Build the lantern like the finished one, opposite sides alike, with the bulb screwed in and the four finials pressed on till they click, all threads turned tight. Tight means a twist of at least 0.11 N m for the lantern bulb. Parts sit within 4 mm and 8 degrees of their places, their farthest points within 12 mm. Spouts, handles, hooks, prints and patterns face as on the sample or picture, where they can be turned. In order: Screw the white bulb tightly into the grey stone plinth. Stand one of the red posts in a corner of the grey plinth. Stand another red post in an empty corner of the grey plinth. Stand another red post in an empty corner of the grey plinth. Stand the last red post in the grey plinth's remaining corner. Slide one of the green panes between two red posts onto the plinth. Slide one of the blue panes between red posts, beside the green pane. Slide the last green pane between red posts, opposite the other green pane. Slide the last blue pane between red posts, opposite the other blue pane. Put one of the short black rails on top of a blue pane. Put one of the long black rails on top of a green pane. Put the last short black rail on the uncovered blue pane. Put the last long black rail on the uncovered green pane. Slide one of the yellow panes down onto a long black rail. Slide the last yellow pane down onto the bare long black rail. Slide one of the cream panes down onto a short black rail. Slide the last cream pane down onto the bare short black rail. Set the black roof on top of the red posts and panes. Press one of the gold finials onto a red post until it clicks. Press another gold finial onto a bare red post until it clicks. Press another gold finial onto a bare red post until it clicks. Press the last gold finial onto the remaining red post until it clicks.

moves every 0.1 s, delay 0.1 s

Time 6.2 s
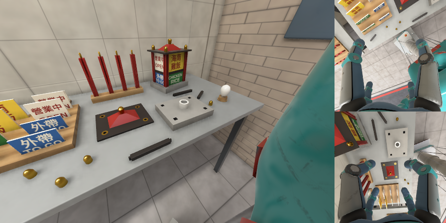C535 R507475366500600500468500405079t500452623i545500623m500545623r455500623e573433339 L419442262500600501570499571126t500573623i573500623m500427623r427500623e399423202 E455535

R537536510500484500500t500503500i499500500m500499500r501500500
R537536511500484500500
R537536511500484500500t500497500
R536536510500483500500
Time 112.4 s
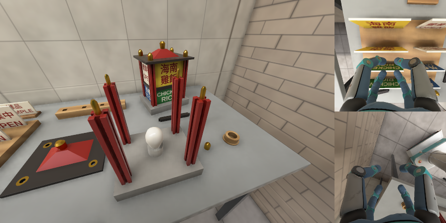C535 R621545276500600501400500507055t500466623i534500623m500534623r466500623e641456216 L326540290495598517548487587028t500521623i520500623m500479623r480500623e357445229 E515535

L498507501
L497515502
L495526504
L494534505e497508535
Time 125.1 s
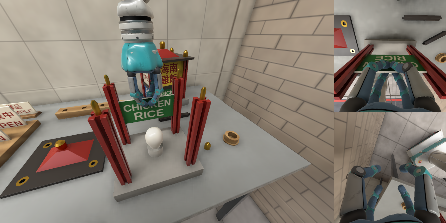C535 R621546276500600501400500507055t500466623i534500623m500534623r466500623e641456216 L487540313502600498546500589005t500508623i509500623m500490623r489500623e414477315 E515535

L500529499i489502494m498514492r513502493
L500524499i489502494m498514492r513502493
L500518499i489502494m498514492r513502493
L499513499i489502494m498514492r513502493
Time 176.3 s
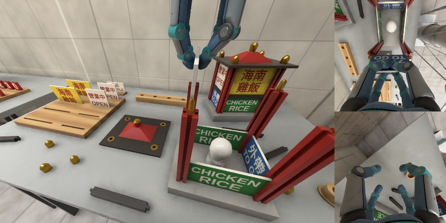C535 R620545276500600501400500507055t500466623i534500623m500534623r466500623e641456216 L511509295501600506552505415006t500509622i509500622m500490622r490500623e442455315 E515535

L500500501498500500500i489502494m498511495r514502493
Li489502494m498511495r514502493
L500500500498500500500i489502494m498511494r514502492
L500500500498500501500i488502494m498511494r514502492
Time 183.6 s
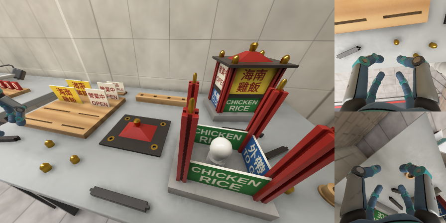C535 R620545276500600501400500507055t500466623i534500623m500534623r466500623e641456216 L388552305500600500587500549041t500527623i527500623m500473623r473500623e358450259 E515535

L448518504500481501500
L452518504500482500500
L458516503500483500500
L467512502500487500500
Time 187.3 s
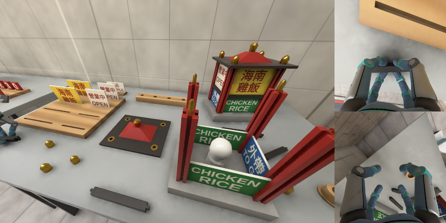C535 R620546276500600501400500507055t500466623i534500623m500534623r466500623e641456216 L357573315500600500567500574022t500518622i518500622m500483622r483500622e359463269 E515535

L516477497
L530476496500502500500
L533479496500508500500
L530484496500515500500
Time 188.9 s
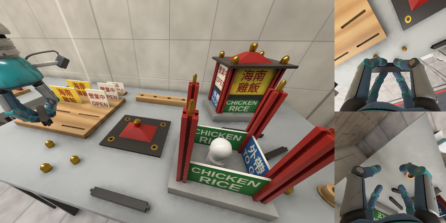C535 R620546276500600501400500507055t500466623i534500623m500534623r466500623e641456216 L427540307500600500600500500022t500518622i518500622m500483622r483500623e365458280 E515535

L548479493500517500500t500492496i489502495r512502495
L548479493500518500500i489502495r512502495
L548479493499518500500i489502495r512502494
L548479493500517500500i489502495r512502494e541500536
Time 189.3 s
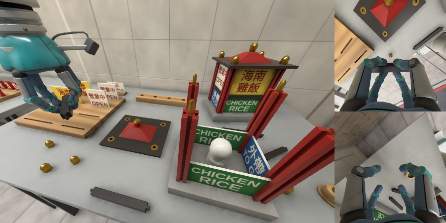C535 R620546276500600501400500507055t500466623i534500623m500534623r466500623e641456216 L445532304500600500597500477022t500518622i518500622m500483622r483500623e374461292 E515535

L548479494500517500500i489502495r512502494e542496533
L548479494500517499500i489502495r512502494
L548479493500517499500i489502495r512502494
L548479494500517500500i489502495r512502494
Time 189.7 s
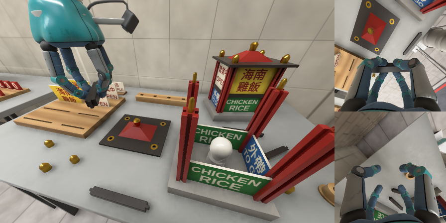C535 R620545276500600501400500507055t500466623i534500623m500534623r466500623e641456216 L469521301500600500587500450022t500518622i518500622m500483622r483500623e398459309 E515535

L548479494500517500500i489502495r512502495
L548479493500517500500i489502495r512502495
L544481493500517499500i489502495r512502494
L539484494500518499500i489502495r512502494
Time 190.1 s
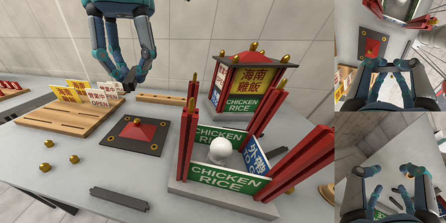C535 R620545276500600501400500507055t500466623i534500623m500534623r466500623e641456216 L490513299500600500571500430022t500518622i518500622m500483622r483500623e420456315 E515535

L530487496500518499500i489502495r512502494e531493502
L525490497501517500500i489502495r512502494
L529493496501511500500i489502495r512502494
L534496495500505499500i489502495r512502494
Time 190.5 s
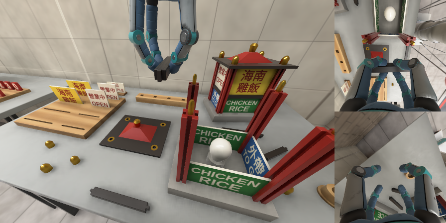C535 R620546276500600501400500507055t500466623i534500623m500534623r466500623e641456216 L503510297500600500553500415022t500518622i518500622m500483622r483500623e434455316 E515535

L527503496i489502495r512502494
L515509498i489502495r512502494
L505507499i489502495r512502494
Li489502495r512502494
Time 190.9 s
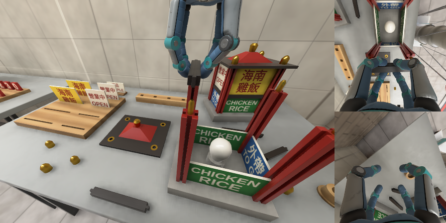C535 R620546276500600501400500507055t500466623i534500623m500534623r466500623e641456216 L511512296500600500552500415022t500518622i518500622m500483622r483500623e441457315 E515535

Li489502495r512502494
Li489502495r512502494
Lt500491496i489503495r512503494
Li489503495r512503495
Li489503495r512503495
Li489503495r512503494
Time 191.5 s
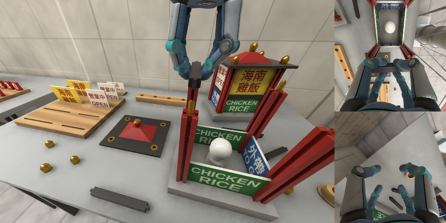C535 R620546276500600501400500507055t500466623i534500623m500534623r466500623e641456216 L511512296501600500552500415022t500518622i518500622m500483622r483500623e441457315 E515535

L499499499500500501500i489503495r512503494
Li489503495r512503494
Li489503495r512503494
Li489503495r512503494
L500499499i489503495r512503494
L500502499500501500500i489503495r512503494
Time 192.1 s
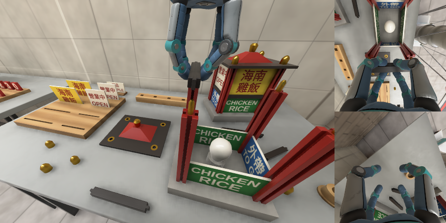C535 R620546276500600501400500507055t500466623i534500623m500534623r466500623e641456216 L511512296500600500552500415022t500518622i518500622m500483622r483500623e441457315 E515535

L500504499i489503495r512503494
L500504499500501499500i489503495r512503494
L500504499i489503495r512503494
L500504499500501500500i489503495r512503494
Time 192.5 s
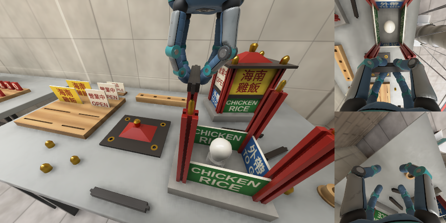C535 R620546276500600501400500507055t500466623i534500623m500534623r466500623e641456216 L511514296500600500551499414022t500518622i518500622m500483622r483500623e441458315 E515535

L500504498i489503495r512503494
L500504499i489503495r512503494
L500504499i489503495r512503494
L500504499i489503495r512503494
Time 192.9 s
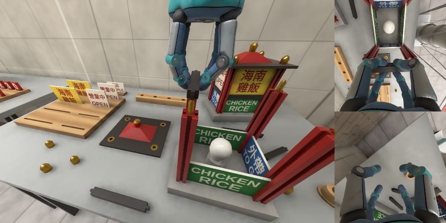C535 R620546276500600501400500507055t500466623i534500623m500534623r466500623e641456216 L511517296500600500551500414022t500518622i518500622m500483622r483500623e442459316 E515535

L499504499i489503495r512503495
L499504500i489503495m499510495r512503495
L500505500i489503495r512503494
L500505499i489503495r512503494
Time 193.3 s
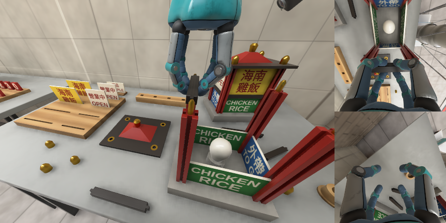C535 R620546276500600501400500507055t500466623i534500623m500534623r466500623e641456216 L511519296500600500551500414022t500518622i518500622m500483622r483500623e442461316 E515535

L500504499i489503495r512503494
L500503499i489503496r512503495
L500502499i489503496r512503495
L500501499i489503496r512503495
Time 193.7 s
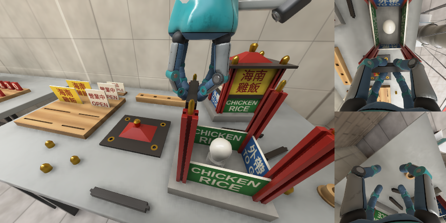C535 R620546276500600501400500507055t500466623i534500623m500534623r466500623e641456216 L511522296500600500551500414022t500518622i518500622m500483622r483500623e442462316 E515535

Li489503495r512503495
Li489503495r512503494
Li489503495r512503494
L500503499i489503495m499509496r512503494
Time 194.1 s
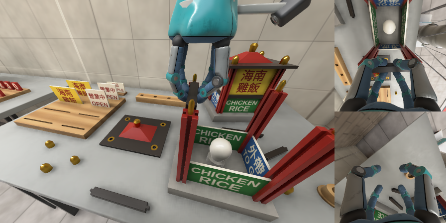C535 R620546276500600501400500507055t500466623i534500623m500534623r466500623e641456216 L511522296500600500551500414022t500518622i517500622m500483622r483500623e442462316 E515535

L500511499i489503495m499509496r512503495
L500520499i489503495m499510496r512503495
L500528499i489503495m499510496r512503495
L500533499i489503495m499510496r513503494
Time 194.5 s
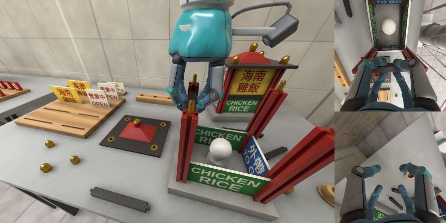C535 R620546276500600501400500507055t500466623i534500623m500534623r466500623e641456216 L511529296500600500551500414022t500518622i517500622m500482622r483500623e442465316 E515535

L500535499500499500500i490503495m499510495r513503494
L500531499i490503495m499510495r512503494
L500525500i490503495m499510495r512503494
L500519499500500499500i490503495m499509495r512503494
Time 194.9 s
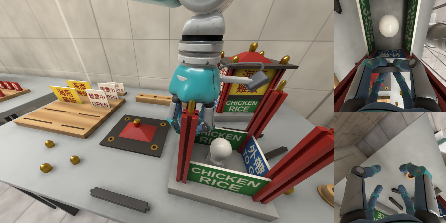C535 R620546276500600501400500507055t500466623i534500623m500534623r466500623e641456216 L511544296500600500551500414022t500518622i517500622m500483622r483500623e443476316 E515535

L500514499t500492497i489503495m499509496r512503495
L500509499i490503496m499509496r512503495
Lt500491496i490503495m499509496r512503495
Li490503495m499509496r512504494
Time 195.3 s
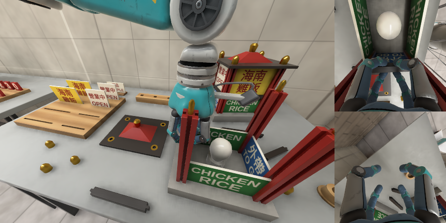C535 R620546276500600501400500507055t500466623i534500623m500534623r466500623e641456216 L511549296500600500551500414022t500518622i517500622m500482622r483500623e443479315 E515535

Li490503495m499510496r512504494
Lt500492496i490503495m499510496r512504494
Lt500496498i495502498m499505498r506502498
Lt500500501i499500500m500500499r500500501
Lt500501500i501500500m500499500r499500500
Lt500503500i503500500m500497500r497500500
Lt500504499i504500499m500497500r496500499
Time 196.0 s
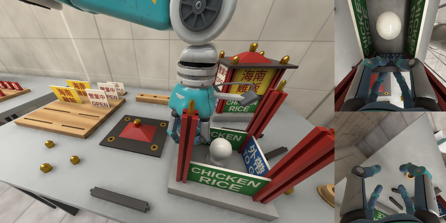C535 R620546276500600501400500507055t500466623i534500623m500534623r466500623e641456216 L511549296500600500551499414025t500519623i519500623m500481622r481500624e443479315 E515535

Lt500505500i505500500m500495500r493500500
Lt500504500m500495500
Li503500501m500497501r496500500
L500494500
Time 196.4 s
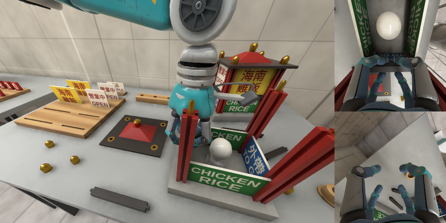C535 R620546276500600501400500507055t500466623i534500623m500534623r466500623e641456216 L511549296500600500551500414035t500524623i523500622m500476622r475500623e443479315 E515535

L500486500
L500473500
L500460500i501500500
L499450499
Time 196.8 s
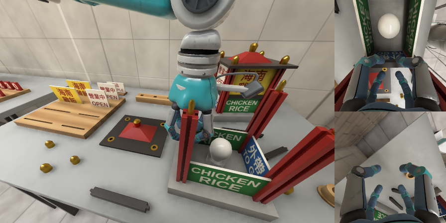C535 R620546276500600501400500507055t500466623i534500623m500534623r466500623e641456216 L511543296501600500551499414036t500525623i524500623m500475623r475500623e443475316 E515535

L498445499
L492446501500500501500
L482450504
L474459505500498500500t500502500i502500500m500498500r498500500
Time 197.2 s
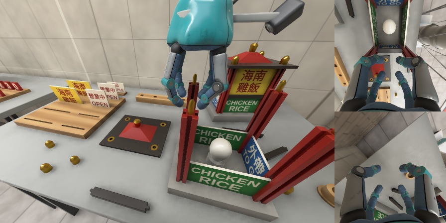C535 R620546276500600501400500507055t500466623i534500623m500534623r466500623e641456216 L509518296500600500551500414036t500525623i525500623m500475623r474500623e438459316 E515535

L471471503500495500500e471480498
L477484500500491501500m500498500
L487495498500486501500
L493502497500482500500
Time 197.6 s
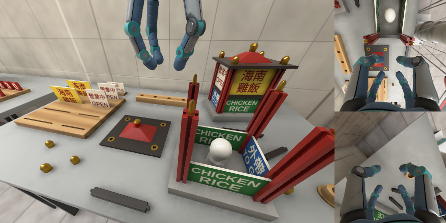C535 R620546276500600501400500507055t500466623i534500623m500534623r466500623e641456216 L499508298500600500560500420040t500527623i527500623m500473623r473500623e428454315 E515535

L495505497500480500500
L496506495500481500500
L496507494500481501500
L496507495500481501500
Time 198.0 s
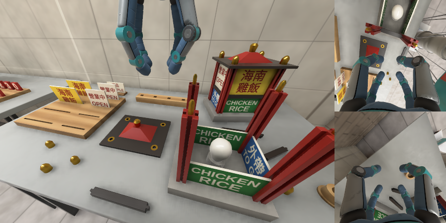C535 R620546276500600501400500507055t500466623i534500623m500534623r466500623e641456216 L497511296501600500580499440040t500527623i527500623m500473623r473500623e427454315 E515535

L496508495500481500500
L495507495500481500500
L495507495500481500500
L496507495500481500500
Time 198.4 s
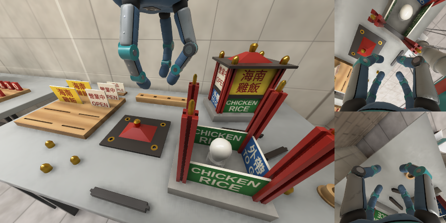C535 R620546276500600501400500507055t500466623i534500623m500534623r466500623e641456216 L495514294500600500594500465040t500527623i527500623m500473623r473500623e426455315 E515535

L496507495500481500500
L495507495500481500500
L495507494500481501500
L495507494500481501500
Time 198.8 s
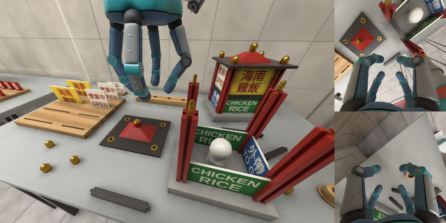C535 R620546276500600501400500507055t500466623i534500623m500534623r466500623e641456216 L493518292500600500600500493040t500527623i527500623m500473623r473500623e425457316 E515535

L496508495501481500500
L496507495501481500500
L496507495500481500500
L495508495500481500500
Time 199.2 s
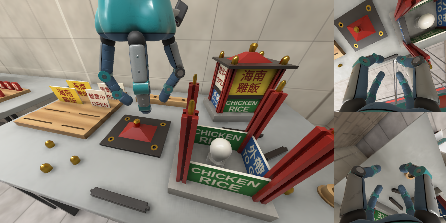C535 R620546276500600501400500507055t500466623i534500623m500534623r466500623e641456216 L491522290500600500598500522040t500527623i527500623m500473623r473500623e424458316 E515535

L495508495500481500500e498501500
L494511493500482500500
L492516491500485500500
L487526487500489501500
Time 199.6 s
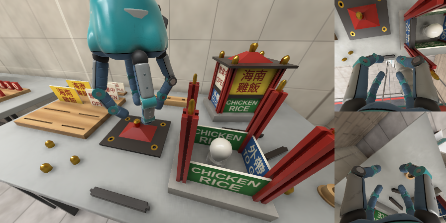C535 R620546276500600501400500507055t500466623i534500623m500534623r466500623e641456216 L489527288500600500588500547040t500527623i527500623m500473623r473500623e423460316 E515535

L482537483
L479544481
L478545480499500499500
L479544481
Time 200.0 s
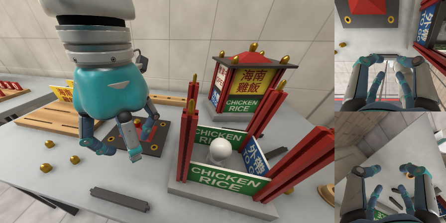C535 R620546276500600501400500507055t500466623i534500623m500534623r466500623e641456216 L481544281499600500585500553040t500527623i527500623m500473623r473500623e420474316 E515535

L480543482e492535494
L484536484e494528495
L489525488
L493514494
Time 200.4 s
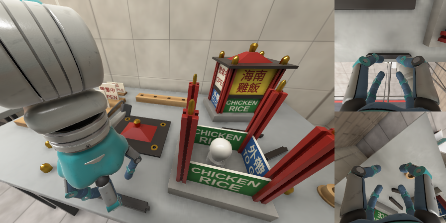C535 R620546276500600501400500507055t500466623i534500623m500534623r466500623e641456216 L474562274500600500585500553040t500527623i527500623m500473623r473500623e417487314 E515535

L497505498
hold
hold
hold
hold
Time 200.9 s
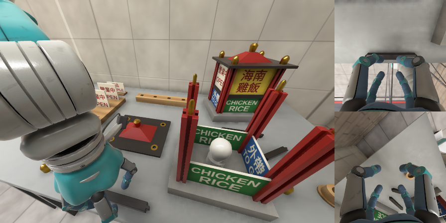C535 R620546276500600501400500507055t500466623i534500623m500534623r466500623e641456216 L472564273500600500585500553040t500527623i527500623m500473623r473500623e417488313 E515535

L501504501
L502510502
L502515502
L502518502
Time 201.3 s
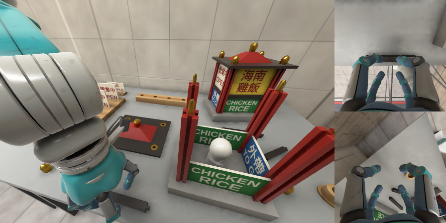C535 R620546276500600501400500507055t500466623i534500623m500534623r466500623e641456216 L473568274500600500585500553040t500527623i527500623m500473623r473500623e417491313 E515535

L501517501
L501513500
L500506499
L500501499
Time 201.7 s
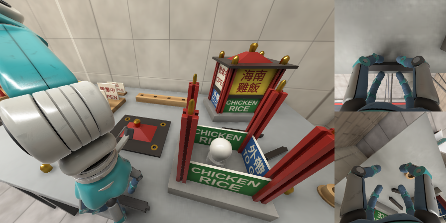C535 R620546276500600501400500507055t500466623i534500623m500534623r466500623e641456216 L473574274500600500585500553040t500527623i527500623m500473623r473500623e417495312 E515535

hold
Lt500497500i496500500m500504500r504500500
Lt500496500i495500500m500505500r505500500
Lm500505500r505500500
Lt500496500i495500500m500505500r505500500
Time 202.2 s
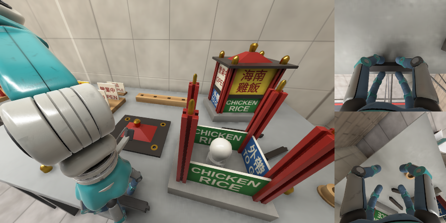C535 R620546276500600501400500507055t500466623i534500623m500534623r466500623e641456216 L473574274500600500585500553033t500523623i523500623m500477623r476500623e417495312 E515535

Lt500496500i495500500m500505500r505500500
Lt500496500i495500500m500505500r505500500
Lt500496501i495500500m500506500r505500500
Lt500496501i499500500m500501500r503500500
Lt500498499i495500498m500505498r505500498
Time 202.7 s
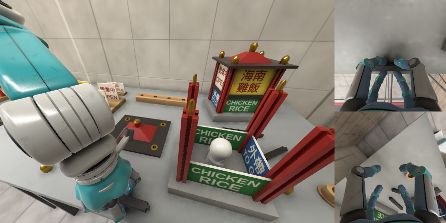C535 R620546276500600501400500507055t500466623i534500623m500534623r466500623e641456216 L473574274500600500585500553025t500519624i519500624m500481624r481500624e417495312 E515535

Lt500495496i490500495m500511494r510500495
Lt500492495i486500493m500515492r514500493
hold
Lm500512494r511500494
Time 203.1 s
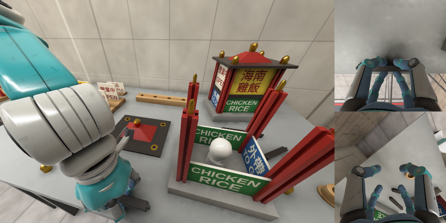C535 R620546276500600501400500507055t500466623i534500623m500534623r466500623e641456216 L473574274500600500585500553022t500518622i518500623m500483622r483500623e417495312 E515535

Lr511500495
hold
L500497499
L500491500
